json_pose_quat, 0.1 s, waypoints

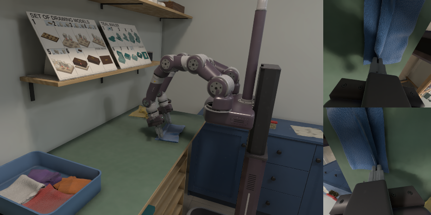R 434 -160 887, -37 -3 -93, 93 9 -37, 3. L 397 86 887, -37 -4 -93, -92 -10 37, 4. Base. Camera -82 1281 1463, 36 -89 -29, -92 -39 5
{"right": {"position": [0.434, -0.160, 0.887], "rotation": [0.127, -0.662, -0.726, 0.136], "gripper": 0.003}, "left": {"position": [0.397, 0.086, 0.887], "rotation": [0.142, 0.730, -0.656, -0.127], "gripper": 0.004}, "base": [0.000, 0.000, 0.000]}

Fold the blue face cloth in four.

{"right": {"position": [0.435, -0.161, 0.887], "rotation": [0.125, -0.662, -0.727, 0.137], "gripper": 0.026}, "left": {"position": [0.397, 0.087, 0.888], "rotation": [0.140, 0.730, -0.657, -0.128], "gripper": 0.026}, "base": [0.000, -0.001, 0.000]}
